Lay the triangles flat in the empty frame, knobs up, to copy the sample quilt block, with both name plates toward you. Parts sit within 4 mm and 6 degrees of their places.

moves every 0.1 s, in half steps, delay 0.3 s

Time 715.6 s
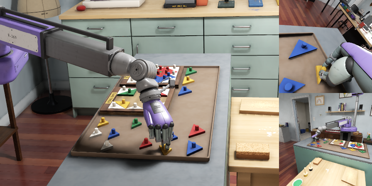C522 R510661558501600500534500406000t515539622i516561622m506535583r491530574l483531564e476608597

R497458506t501507498m500499496r500499496l500500498
R496448516500502500500m500499496r500500496
R489450535500504502500m501499496
R482462559500508502500
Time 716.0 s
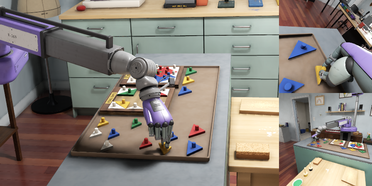C522 R510658558500600500534500406000t515539621i516562622m506533578r492529570l484531560e476604598

R474478586500512500500m500500497r500500497
R468492605500514500500
R465498617500514500500
R464500619500516500500
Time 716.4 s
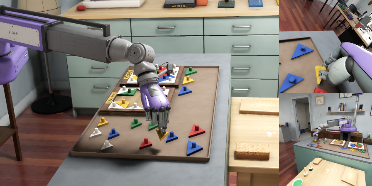C522 R507649567500600500530500405000t515539622i516562622m507532575r492529567l483530559e473597609

R464500619502516500500
R467500617502516500500
R467500617502514502500
R466498619502514502500
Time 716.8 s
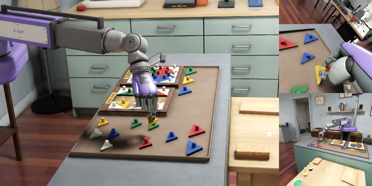C522 R499649592501600499519499402000t515539622i516562622m507533573r492529567l483530559e467597632

R464498619502516500500
R465500615502516500500
R470500602502514502500
R476500586502512502500
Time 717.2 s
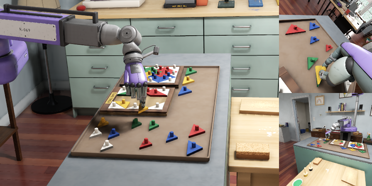C522 R491648620501600499507499400000t515539622i516562622m507533573r492529567l483530559e461597655

R482504565502508500500
R488512543502506500500
R494526524
R497536510
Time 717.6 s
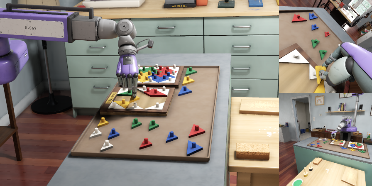C522 R486649637501600499499499400000t515539622i516562622m507533573r492529567l483530559e457597670

R498526504
hold
hold
hold
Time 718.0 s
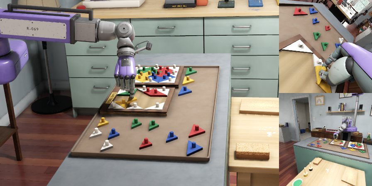C522 R484655642500600500497500400000t515539622i516562622m507533573r492529567l483530559e457602673

hold
R500500498
hold
R498500498
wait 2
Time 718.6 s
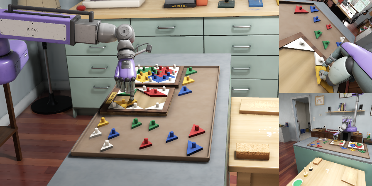C522 R484655642500600500497500400000t515539622i516562622m507533573r492529567l483530559e457602673

hold
R500500498500504500500
R502502496500508500500
R500506498
R500508498500502500500
R498508500
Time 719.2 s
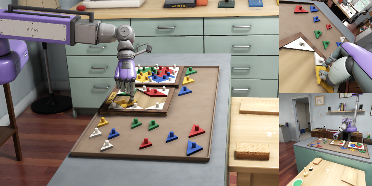C522 R484655641500600500495500400000t515539622i516562622m507533573r492529567l483530559e458602673

R498508498t502506498
R495506493500498500500
R491502487
R491502489500498500500
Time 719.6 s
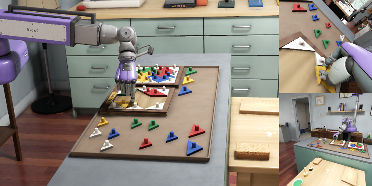C522 R485657641500600500493500400000t515539622i516562622m507533573r492529567l483530559e458604673

hold
hold
R500500500
hold
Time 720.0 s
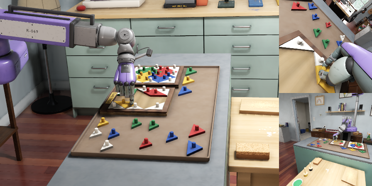C522 R483658639500600500494500400000t516539622i516561622m507533573r492529567l483530559e457605671

hold
R498498498t501505498i501495499
Rt500502500i500498500r500500499l501500500
R500498500t500499500i500501500r500499500l501500500
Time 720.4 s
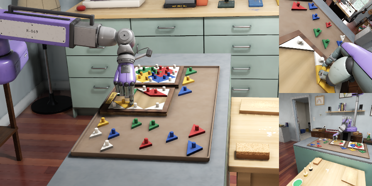C522 R483658639500600500494500400000t516539622i516561622m507533573r492529567l483530559e457605671

Rr499500500l500500501
Rt500499500i500501500r500501500l500500501
Ri500501500r500501500
R498496498t500498500i500503500r500500499
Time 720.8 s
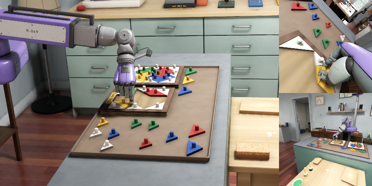C522 R484658639500600500494500400000t516537622i516562622m507533573r492528567l483530558e457605671

R498490498i500502500
R498476500t500497500i500503500m500501503r500500502l500500502
R500466498t500494500i500503500m500501508r500500503l500501505
R508468483500494500500i499503501m500502506
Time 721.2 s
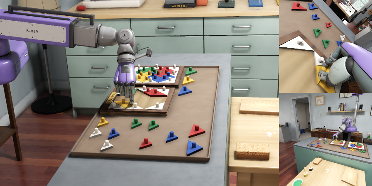C522 R484658639500600500494500400000t516536622i516564623m507533573r492529567l483530559e457604671

R520476462500486500500m500502509r500501503l501500506
R534488437500476500500i499500500m500502507r500501503l500501507
R544496418500470498500i500498500r500501503
R554498403500464498500m500501503r499501503l500502504
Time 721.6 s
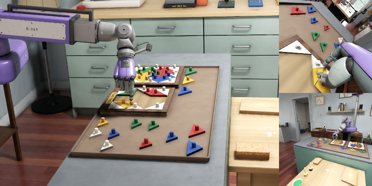C522 R485652637500600500498500400006t515530622i516568623m507534579r492529571l482531563e458599668

R559498393498460498500r499501503
R559498391498460498500r499501503l500501502
R559498393498462498500
R559498393498460498500r500500501
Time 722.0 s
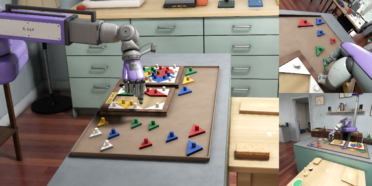C522 R495651619500600501521501402007t515530622i515566623m507536586r492531575l482532569e463598650

R561498391498460498500l501500501
R559498393500460498500
R559498391500460498500
R559498391498460498500
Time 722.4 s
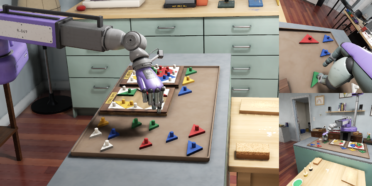C522 R509651596500600500548501412007t515530622i515566623m507536586r491531578l481532570e471599627

R559500393498460498500
R553508407500464498500
R544516422500470498500
R529524445498480498500
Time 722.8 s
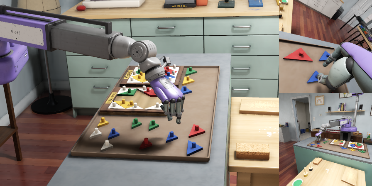C522 R522651574499600500571501430007t515530622i515566623m507536586r491531578l482532571e480599601

R517526466498488498500
R508516485500494498500
hold
hold
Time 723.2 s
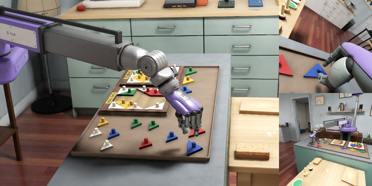C522 R530655559500600500583500445007t515530622i515566623m507536586r491531578l482532571e485603586

hold
hold
hold
R500496504
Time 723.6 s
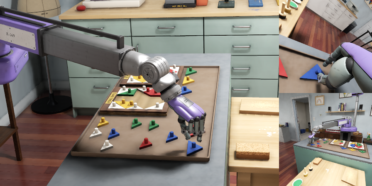C522 R531656558500600500584500446007t515530622i515566623m507536586r491531578l482532571e485604584

hold
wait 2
R496512502t499504500i500496500
R496526502t500505500i501495499
R496524502t500505500i501495499
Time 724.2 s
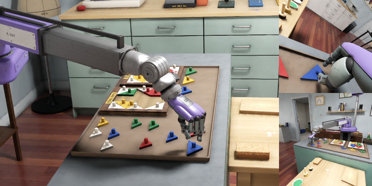C522 R531656558500600500584500446007t515530622i515566623m507536586r491531578l482532571e486604585

R498512502t500505500i501497500
R498504502t500504500i500503501
Rt500505500i499503501
Rt500499500i500499500
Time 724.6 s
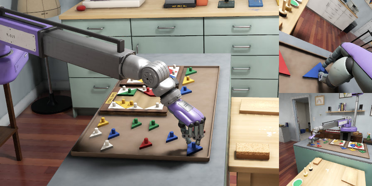C522 R531661558500600500584500446000t515534622i516561622m507536586r491531578l482532571e485608585

Ri500496499
R500498500
Ri500496499
Rt500505498i500499500r500500499l501500500
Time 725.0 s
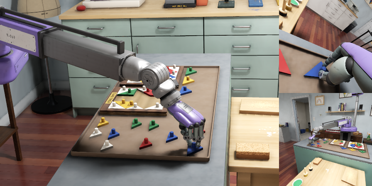C522 R531661558500600500584500446000t515537623i516563622m507536587r491531578l482532571e485608585

R498498502t501511496i501496499m500499496r500499496l501500497
Rt501510497m500498496l502499496
Rt501507498i501494499m500498496r500499496
R498496500t501505498m500498496r500499496l502499496
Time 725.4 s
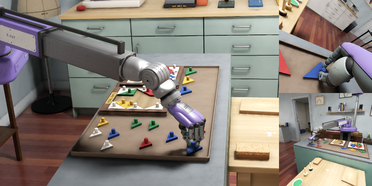C522 R531661558500600500584500446000t515536622i516560622m507536586r491531578l482532570e485608585

R498486500i501493498m500498496r500499496l501499496
R498474502t501507498i501492498m500499496r500499496
R495458508500496500500m500499496r500499496l501500497
R492448515500488500500m500499496r500499496
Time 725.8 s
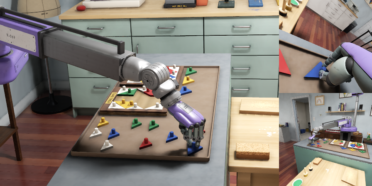C522 R531661558500600500584500446000t515537622i516560622m507534581r491530574l483531565e485608585

R487452535500472500500m500499496r500499496l501500498
R480460556500456500500
R470478583500436500500m500500497r500500497l500501498
R462492603500418500500
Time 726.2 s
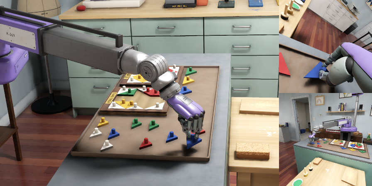C522 R530653560500600500587500452000t515537622i516560622m507533577r492529570l483530561e483600586

R457498614502408500500
R459498615502408500500m500500499r500500497l501500500
R459498617502408500500
R458498619502406500500
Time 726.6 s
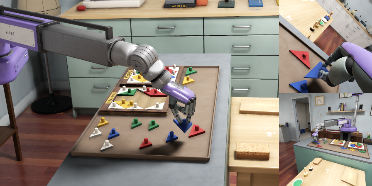C522 R523649579500600499600500500000t515537622i516560622m507533574r492529567l483531559e475597592

R459498617504406500500
R459500615504406500500
R459500617502408502500
R459500615502410502500
